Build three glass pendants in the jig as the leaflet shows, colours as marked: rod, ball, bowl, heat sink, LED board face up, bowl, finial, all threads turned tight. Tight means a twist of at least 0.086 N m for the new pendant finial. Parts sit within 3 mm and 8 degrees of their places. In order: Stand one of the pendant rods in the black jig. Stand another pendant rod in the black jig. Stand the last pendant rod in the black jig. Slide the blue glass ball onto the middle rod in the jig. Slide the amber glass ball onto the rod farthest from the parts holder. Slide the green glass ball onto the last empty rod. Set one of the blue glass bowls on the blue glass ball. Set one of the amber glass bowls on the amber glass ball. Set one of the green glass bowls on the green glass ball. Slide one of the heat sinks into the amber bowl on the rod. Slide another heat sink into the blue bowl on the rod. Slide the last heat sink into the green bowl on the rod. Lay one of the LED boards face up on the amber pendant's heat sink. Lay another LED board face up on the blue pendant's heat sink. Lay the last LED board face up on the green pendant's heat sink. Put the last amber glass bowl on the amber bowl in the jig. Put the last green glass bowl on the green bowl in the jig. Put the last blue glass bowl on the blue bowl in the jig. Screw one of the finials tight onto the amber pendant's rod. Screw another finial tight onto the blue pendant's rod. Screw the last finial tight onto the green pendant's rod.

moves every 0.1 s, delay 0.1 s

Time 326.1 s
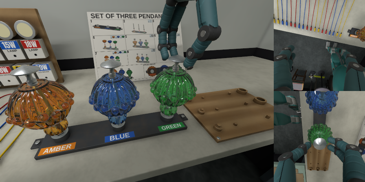C532 R519515307500600500459500591042t500470645i512529646m488529646e592441301 L393488254500600499593500537126t500575645i512426647m488426647e382423181 E482532

R501500500500441500500
R501500501500441500500
R500501501500441500500e501504501
R500500501500442500500
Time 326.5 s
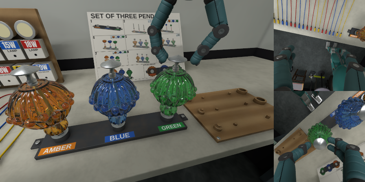C532 R520515308500600500404500528042t500470645i512529646m488529646e593443301 L393488254500600499593500537126t500575645i512426647m488426647e382423181 E482532

R500500500499442500500
R500500501499441500500e500504501
R500500501500442500500
R499500501500442501500
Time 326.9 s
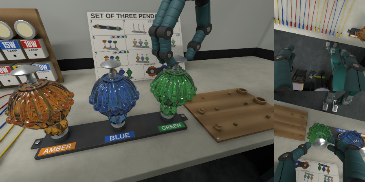C532 R520515308500600500417500445042t500470645i512529646m488529646e593445301 L393488254500600499593500537126t500575645i512426647m488426647e382423181 E482532

R499500500500441501500e499505501
R500500500500442500500
R499500500500442500500e499502501
R499500500500442500500
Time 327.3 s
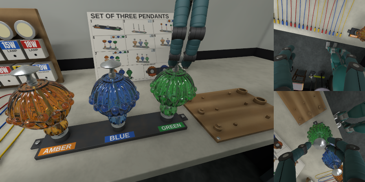C532 R519515308500600500488500401042t500470645i512529646m488529646e593447302 L393488254500600499593500537126t500575645i512426647m488426647e382423181 E482532

R499500500500442500500
R499500500500442500500e500503501
R500500500500444500500
R500500500500454500500
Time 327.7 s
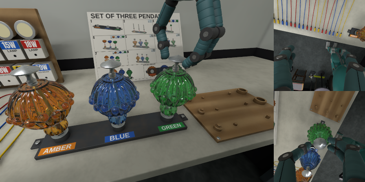C532 R519515308500600500567500426042t500470645i512529646m488529646e593449302 L393488254500600499593500537126t500575645i512426647m488426647e382423181 E482532

R500500500499467500500
R499500500499482500500
hold
hold
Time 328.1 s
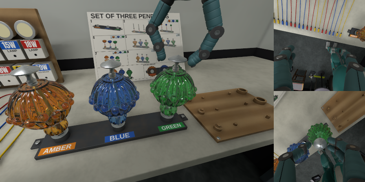C532 R519515308501600500591499459042t500470645i512529646m488529646e593450303 L393488254500600499593500537126t500575645i512426647m488426647e382423181 E482532

hold
Rt500508500i500492500m500492500
Rt500511500i500488500m500488500
R500500500500501500500t500512500i500488500m500488500
R500500500500503500500t500501499i500499499m500499499
